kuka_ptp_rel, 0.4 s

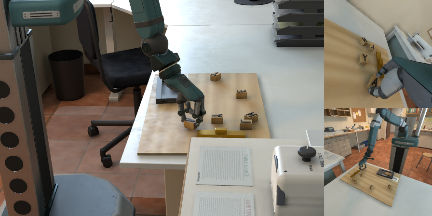R joints 39 60 105 -21 -1, 495 -328 37, -3 1 -100, 79 -61 -3, 17, tips 15 24 124, 15 69 125, 7 44 67. Torso joints 692. Base. Camera 452 -1701 732, -2 90 -43, 100 1 -4

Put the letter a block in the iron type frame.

PTP_REL {A1 -3.53, A2 -7.12, A3 8.91, A4 -1.93, A5 -2.30}
GRIP(2.4)
